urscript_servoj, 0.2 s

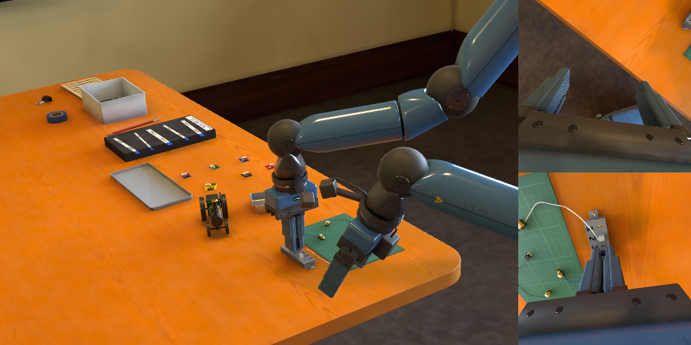R joints -6 31 53 0 -83 58, 607 -164 777, 0 0 -100, 80 60 0, 7. L joints -8 -5 115 8 -82 164, 492 125 878, 43 -20 -88, -43 -90 -1, 94. Torso joints 702. Camera 416 1352 1602, 15 -90 -40, -99 -13 -8
servoj([-0.0995, 0.5389, 0.9172, -0.0024, -1.4565, 1.0208]) # right
rq_move(236) # right
servoj([-0.1458, -0.0821, 1.9993, 0.1338, -1.4367, 2.8578]) # left
rq_move(0) # left
set_torso([0.702])

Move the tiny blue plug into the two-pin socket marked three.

servoj([-0.1031, 0.5361, 0.9141, -0.0010, -1.4513, 1.0246]) # right
rq_move(255) # right
